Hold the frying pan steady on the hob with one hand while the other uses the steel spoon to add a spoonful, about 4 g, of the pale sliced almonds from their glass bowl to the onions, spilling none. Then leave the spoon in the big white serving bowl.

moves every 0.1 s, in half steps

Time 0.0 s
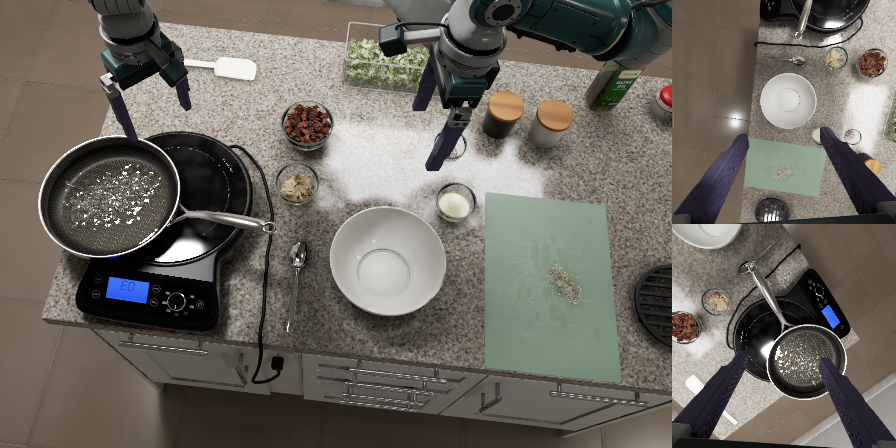C565 R443690381500600493424495435080e439638440 L534664359489599496488502599080e590627374

R500500500500500500460
R502502497497498501460 L498500499499500502500
R507504493496496500460 L498502499495500504500
R515508484492490502500 L496504500490500508500e523496498
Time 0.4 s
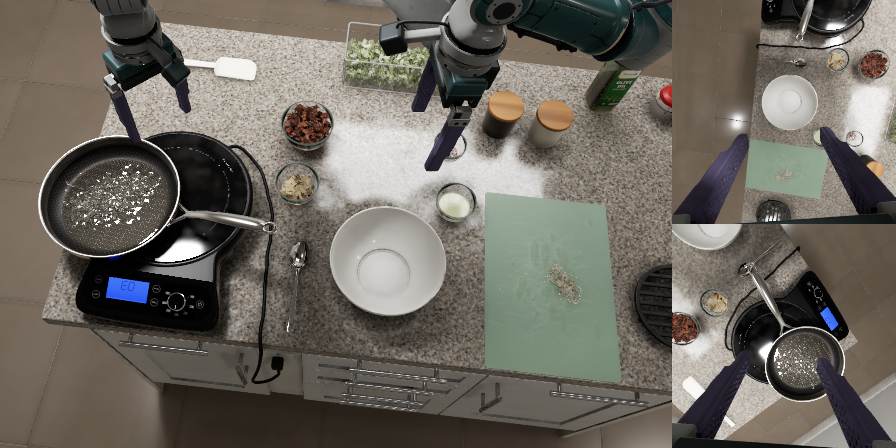C565 R443691380500600491425494434070e439638441 L534664359488599494488504599080e590627374

R526512474486484503460 L494506498484500514500e535490496
R534516465481478504462 L490508496478500519500
R539518458475474506500 L488508497476502523500
R542522456475472506500 L488510497475502524500
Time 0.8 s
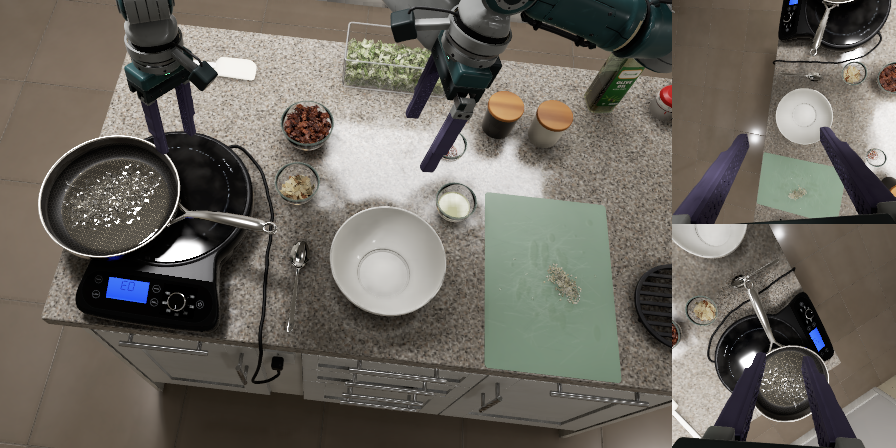C565 R450694374499598478436482426036e439638441 L532666359476595480488517598080e598628373

R545522452472470506500 L488508497472502525500
R546520451473472504500 L488508497472500525500
R547518452473472504500 L487508499472500525500
R546520454473470504500 L488508497474500526500
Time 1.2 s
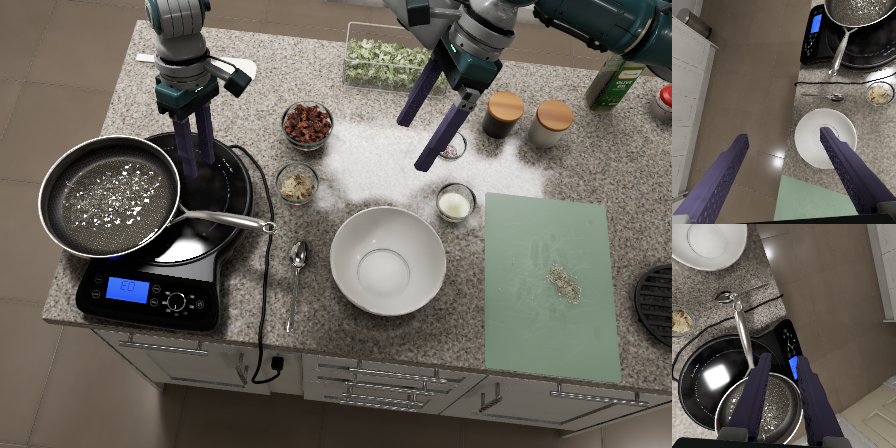C565 R458697366501593464449469420028e440642441 L530667358463586465484531594080e605632374

R547520456473470504500 L489506498474502526500
R543516459478470505500 L490506501476504523500
R543512463482470505500 L490504501480504520500
R536508473492466505500 L492504502489506517500
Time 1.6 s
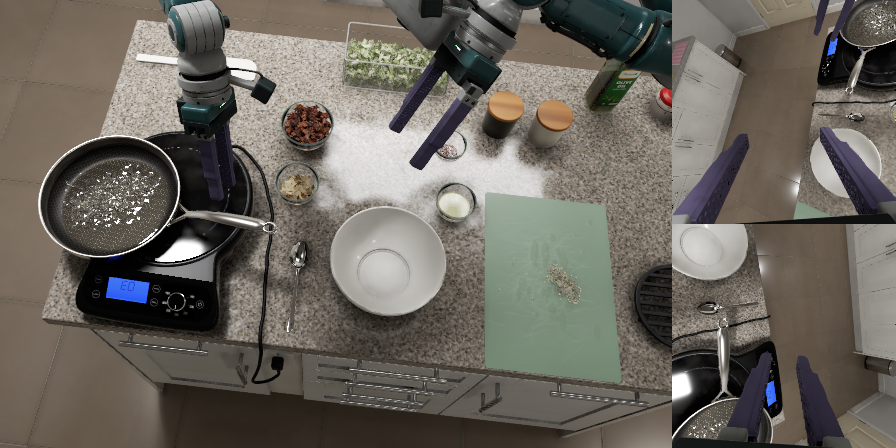C565 R467701358508587451469455416028e442648439 L528668358449572452480544588080e611638375

R530506483500466504500 L494504501497508512500
R524502489507464504500 L496506502502512508500
R523502493511464505500 L496506502505512508500
R522500495514462504500 L496506502507514507500
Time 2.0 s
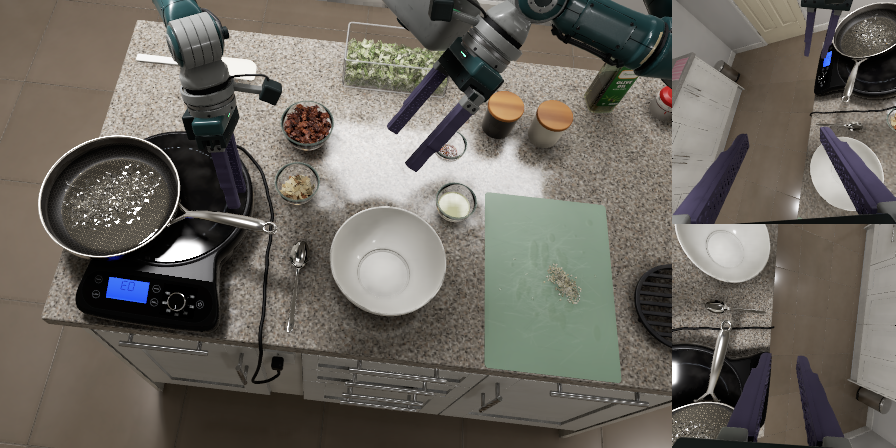C565 R472702356516589458492458409028e444652434 L527669358441569457483542589080e615641377

R522500495514464504500 L496506502507514507500
R522500495513462506500 L496506502506514506500
R521500497513462506500 L498506503505512508500
R521498497513462506500 L498504503507512507500
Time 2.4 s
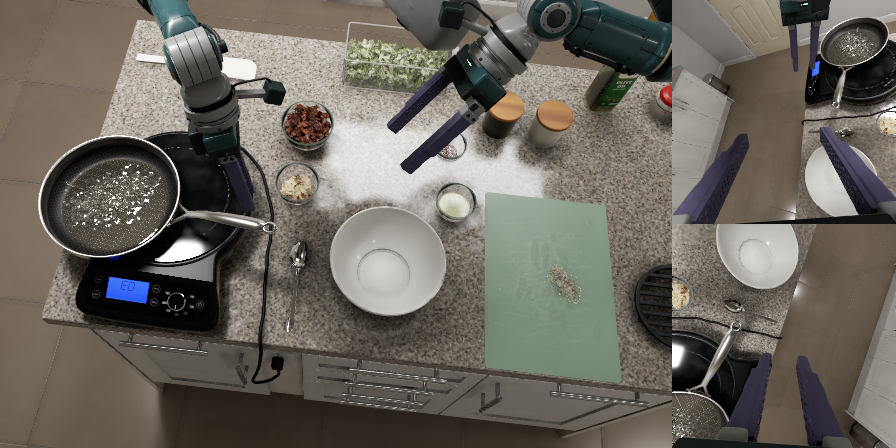C565 R476702355522593470516467407028e447655426 L527670359435567465490538592080e619643378

R519498496513464506500 L498504503507512507500
R519498496513464506500 L498504503507514507500
R518500497513464506500 L497506505505514508500
R518500497514464504500 L498506503506512506500
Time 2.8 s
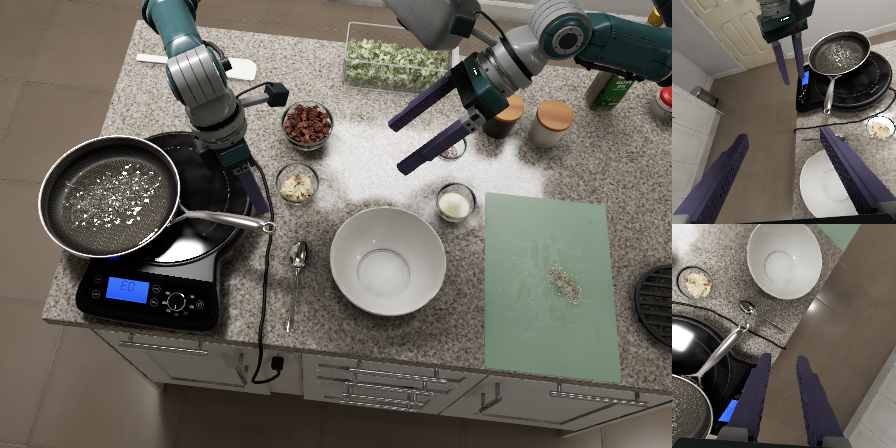C565 R480701355524595482536474411028e451655418 L526671360430566473495534594080e622645380

R519500496513464506500 L497506505506512506500
R519498496513464506500 L497504505507512507500
R518498497513462506500 L498504503507514507500
R517498496513462506500 L498504503506514506500e510498504
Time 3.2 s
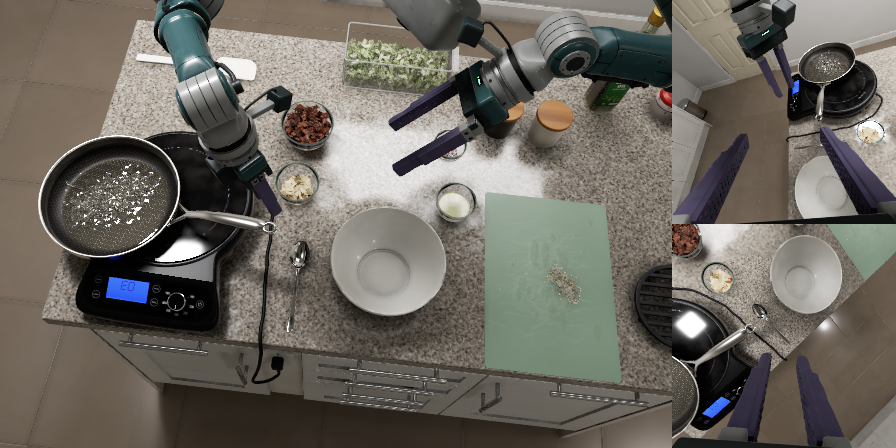C565 R484701354523597498561484422028e456654409 L525672360424563483503529596080e624646381

R517498496513462506500 L498504503506514506500
R518498495513464506500 L498504503507512507500
R517498496513464506500e533478459 L498504503507512507500
R517498496513464506500e533472459 L498504503507512507500
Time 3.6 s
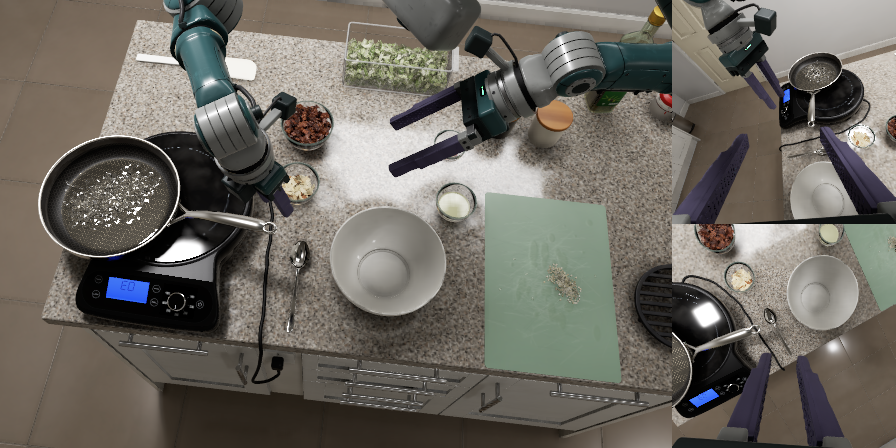C565 R487701353518598512578493438028e463651401 L525673361421560492510525596080e625646382

R517498496513462506500e535466460 L498504503505514508500
R515498495511464505500 L498504503505514508500
R515498495511464505500 L498504503506512506500
R515498495513464506500 L498504503507512507500
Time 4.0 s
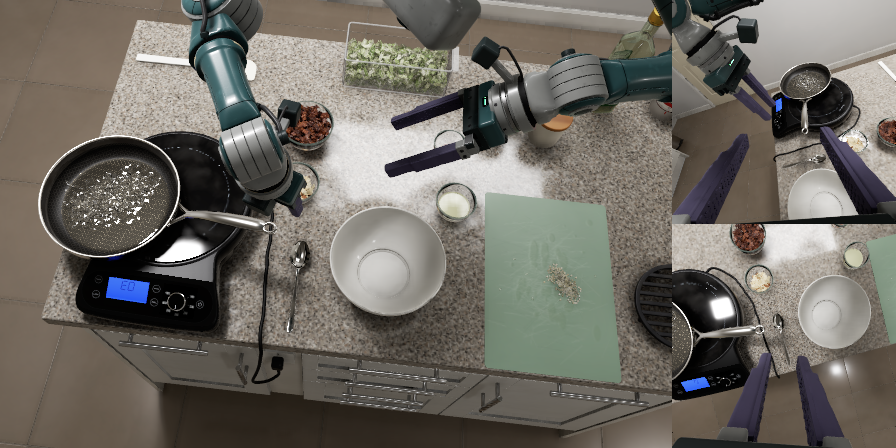C565 R490700353510597523591500459028e470646394 L525673362418557501517523596080e625648382

R516498494513462506500 L500504504507512507500
R513496494513464506500 L498504506506512506500
R512496496511468505500 L498502503506512506500
R510498495510476504500 L498502503504510505500
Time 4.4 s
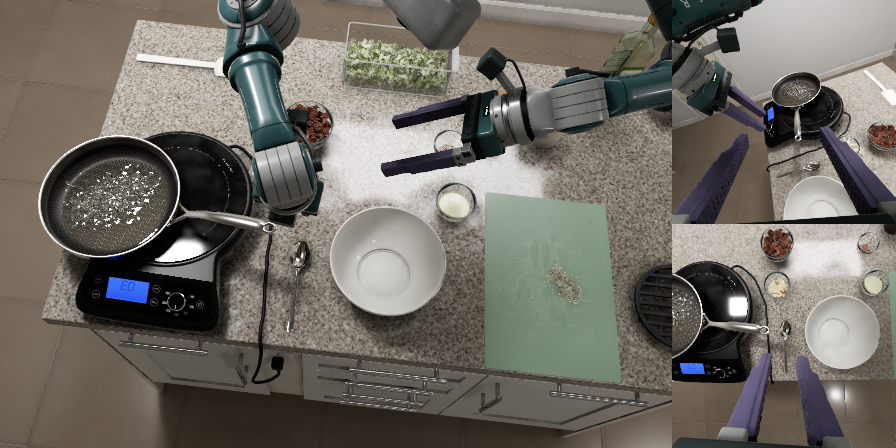C565 R492700352501595533598506481028e482642388 L524674362416553510523520595080e623650383

R507498497505484503500 L499502502502506504500
R504498498503490502500
L500502500
hold
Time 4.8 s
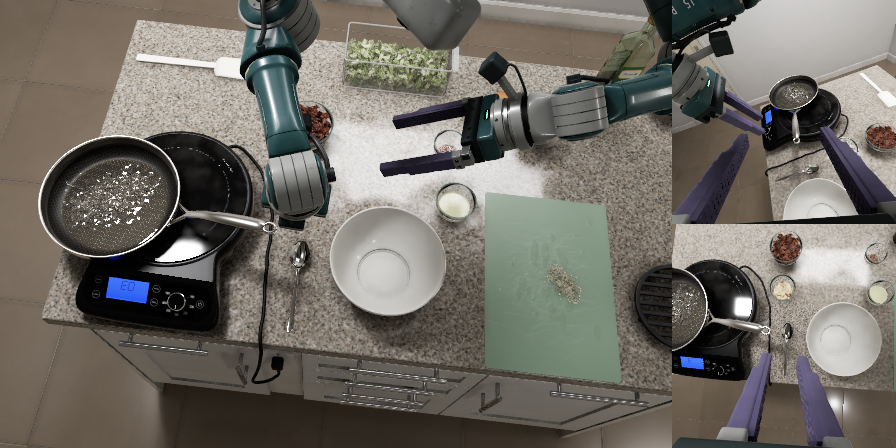C565 R493700351498594535599507487028e489640386 L524674363415552512525520595080e623651383

hold
hold
R500502500
R500506500 L500504500
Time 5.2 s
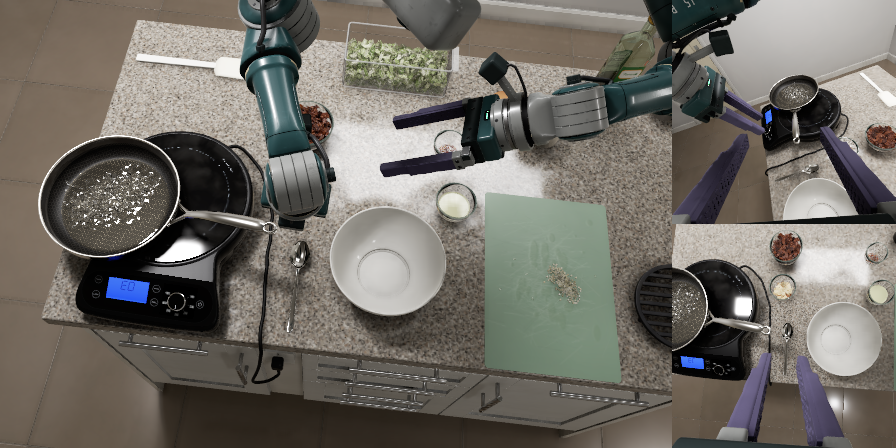C565 R493700351498594535599507487028e489640386 L524675363415552512525520595080e623652383

R500514500e493512500 L500512500e501510498
R500524500e492522502 L500524500e501522498
R500532500e494534501 L500534500e500534500
R500540500e499540502 L500540500e499540502
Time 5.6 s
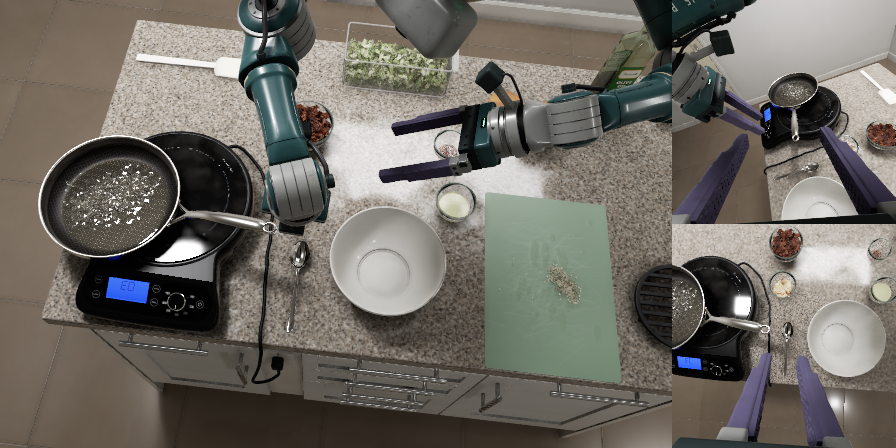C565 R493704351498594534599507487028e488644386 L524678363415552512525519595080e623655383

R500550500e500548500 L500550500e499548502
R500560500e502554501 L500558500e499554502
R500562500e503556499 L500562500e499558502
R500560500e502556501 L500560500e499556502
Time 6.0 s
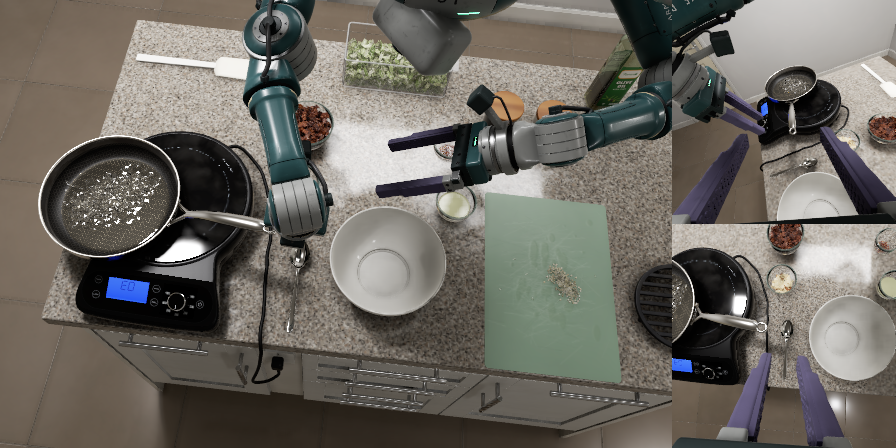C565 R493714351498594534599507487028e488653386 L524689363415552512525520595080e623665383

R500554500e500554500 L500554500e500554500
R501552498e500552500 L500552500e500552500
R501552498e499552502 L500552500e500552500
R500552500e497552501 L500552500e500552500
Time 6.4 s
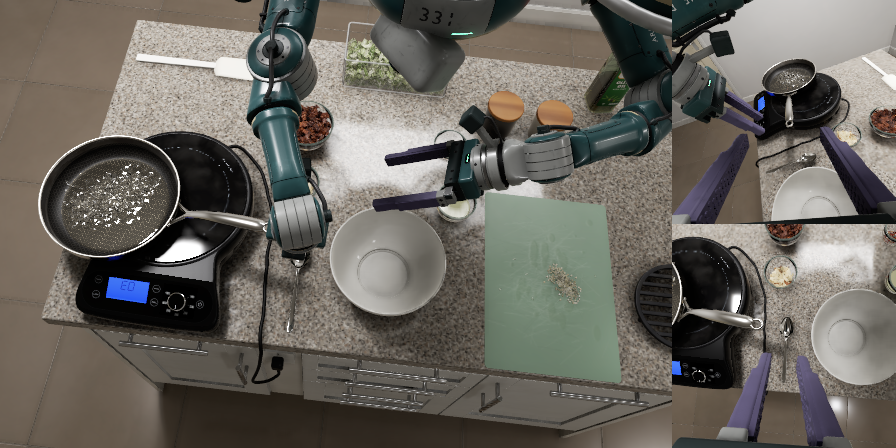C565 R493725351498594534599507487028e488664386 L524700363415552512525520595080e623675383

R500550500e497552501 L500550500e500550500
R498550499e499552502 L500550500e500550500
R500550500e500552500 L500552500e500552500
R500552500e500554500 L500554500e500552500
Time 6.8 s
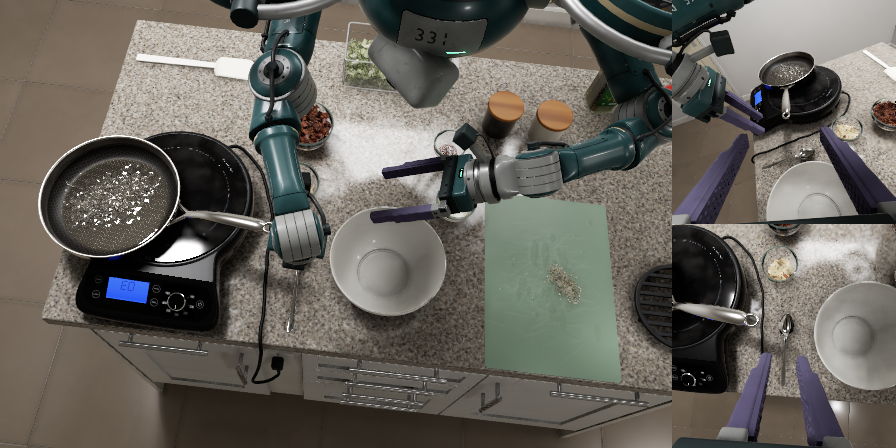C565 R493736351498594534599507487028e488674386 L524711363415552512525520595080e623685383

R500552500e499552502 L500552500e500552500
R500552500e499552502 L500550500e500552500
R500554500e500552500 L500552500e499554502
R500552500e500552500 L499552502e499552502
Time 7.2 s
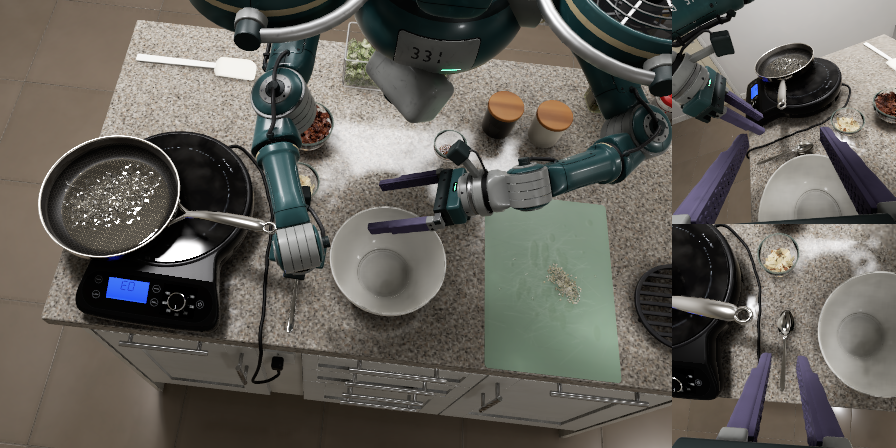C565 R493746352498594535599507487028e488684386 L524721363415552512525520595080e623695383

R500550500e500550500 L500550500e500548500
R500550500e500550500 L500550500e500548500
R498548499e497548501 L500548500e500548500
R500550500e500550500 L500550500e500550500
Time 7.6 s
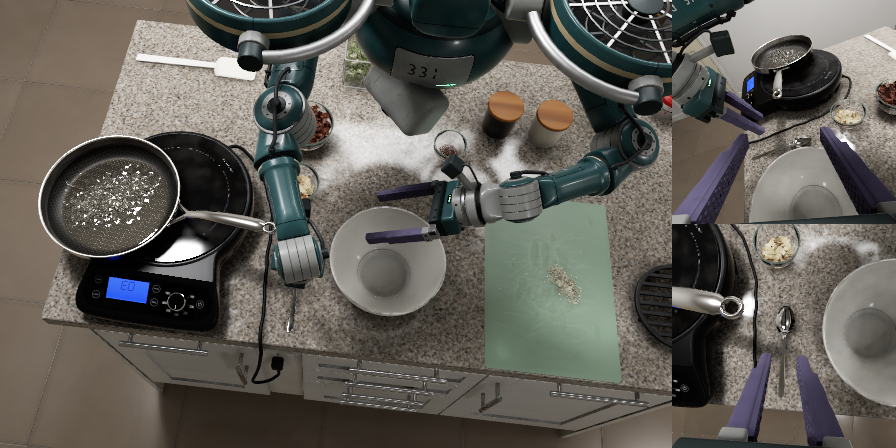C565 R493755352498594535599507487028e488693386 L524730363415552512525520595080e623705383

R501548498e500550500 L500550500e500550500
R501550498e500552500 L500552500e500552500
R500548500e497550501 L500550500e500552500
R500544500e494550501 L500544500e500548500
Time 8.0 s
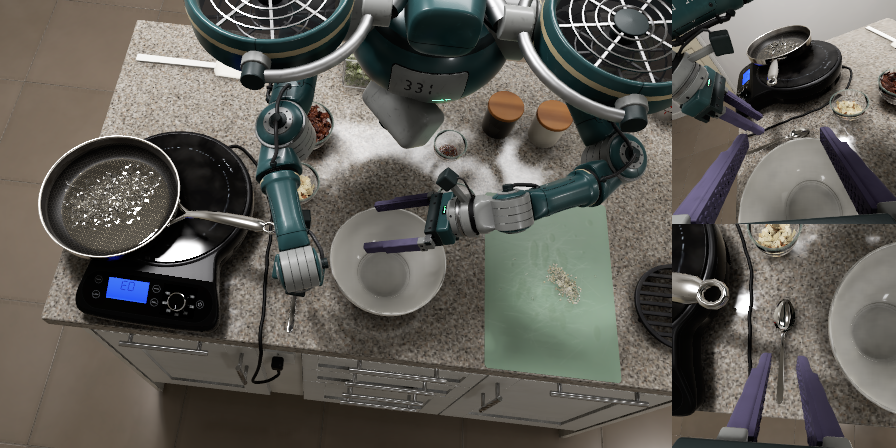C565 R493765351498594534599507487028e488703386 L524740363415552511525520595080e623714383

R500538500e494544501 L500536500e499542497
R500528500e497532501 L500526500e498530499
R498516499e497518501 L500516500e499516502
hold
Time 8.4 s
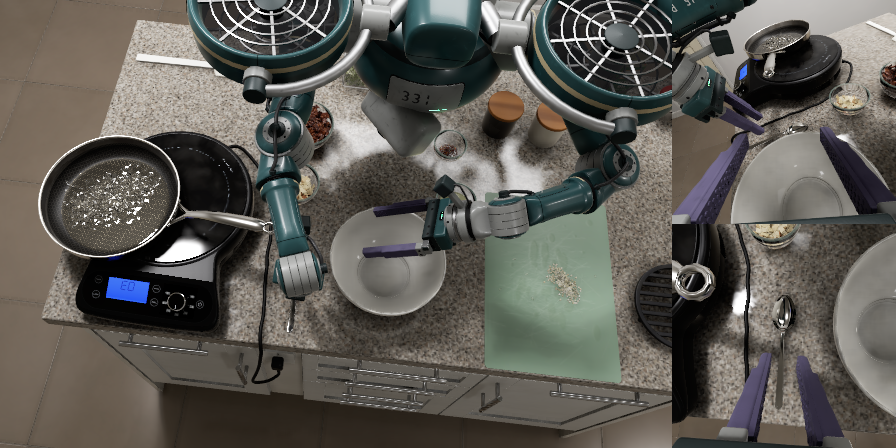C565 R493769351498594534599507487028e488709386 L524744363415552512525519595080e623721383

R500504500
R500502500500500500500
hold
hold
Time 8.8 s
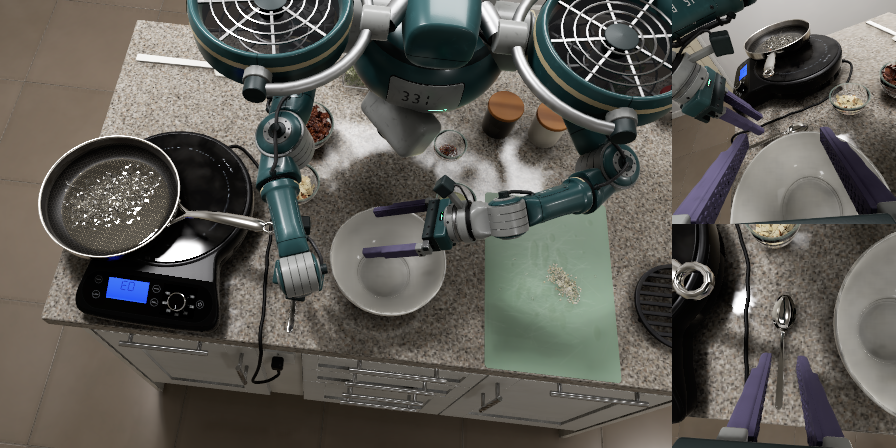C565 R493769351498594534599507487028e488710386 L524744363415552512525520595080e623721383

R499508502
R499518502
R498534506500498500500
R497546508
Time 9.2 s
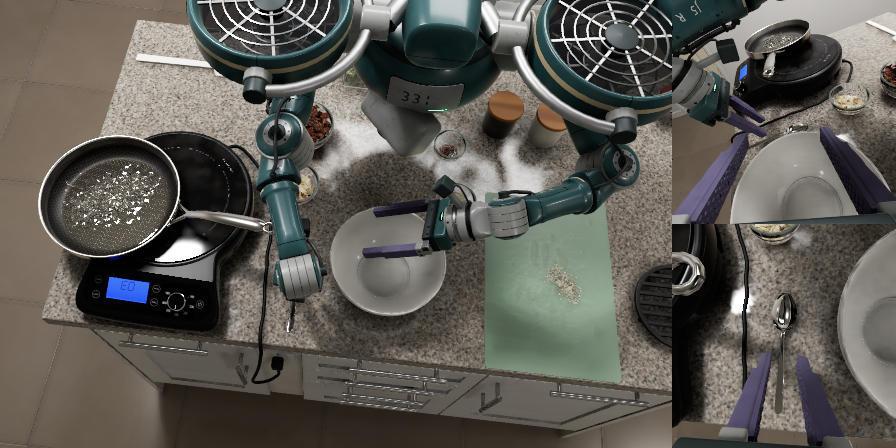C565 R493774352498594534599507488028e488711386 L524744363415552512525520595080e623721383

R496560510497496501500
R494564510497496501500
R495560508498496499500
R496548507
